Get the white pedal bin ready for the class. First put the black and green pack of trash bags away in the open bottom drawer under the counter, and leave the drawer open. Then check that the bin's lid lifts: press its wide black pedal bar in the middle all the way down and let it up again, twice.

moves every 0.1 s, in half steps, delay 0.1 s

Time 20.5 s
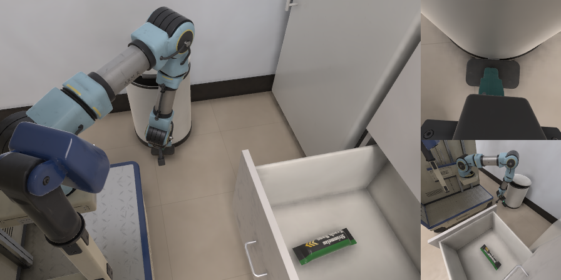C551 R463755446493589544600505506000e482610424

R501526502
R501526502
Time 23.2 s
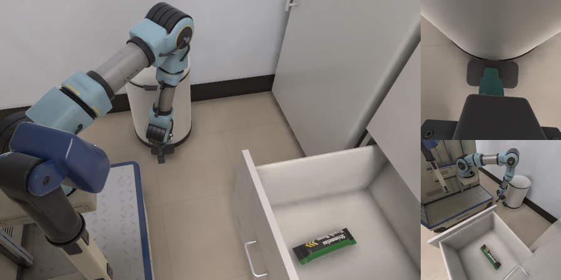C551 R463752446493590544600505506000e481606424

R500512500
R500512500
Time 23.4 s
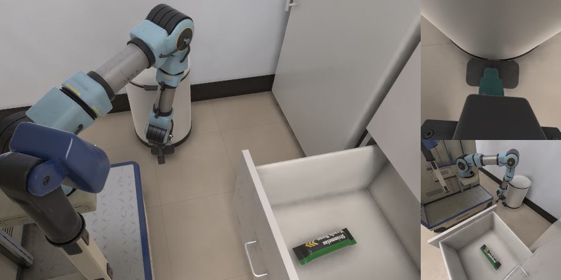C551 R463754446493590544600505506000e481608424

R500514500
R500520500
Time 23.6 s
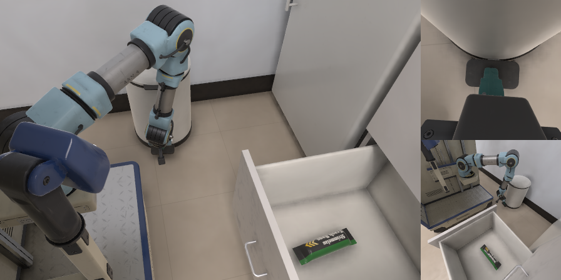C551 R463754446493589544600505506000e481608424

R500524500
R500526500
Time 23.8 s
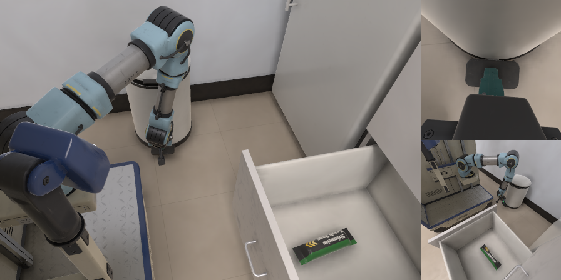C551 R463755446493589544600505506000e482609424

R500528500
R500526500
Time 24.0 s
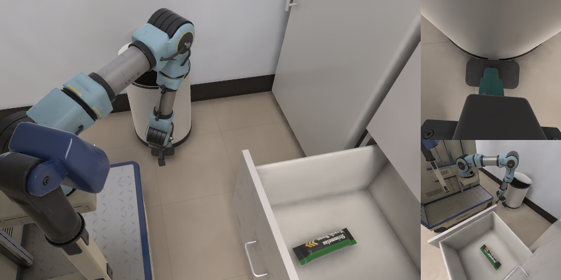C551 R463756446493589544600505506000e482611425

R500526500
R500526500
